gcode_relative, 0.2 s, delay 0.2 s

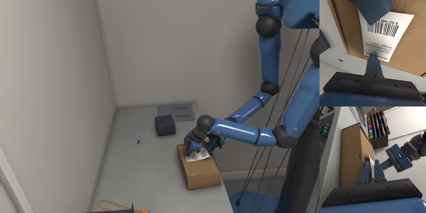R 423 24 95, 70 71 -11, 14 1 99, 14. L 532 32 92, 35 -24 -91, 4 97 -24, 0. Base. Camera 678 952 885, -3 -87 -49, -99 8 -8

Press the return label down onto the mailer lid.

T1 G91 G1 X-13.8 Y-16.7 Z2.6
T2 G91 G1 X-1.7 Y0.3 Z7.4 A0.0 B0.0 C0.0 S0.2
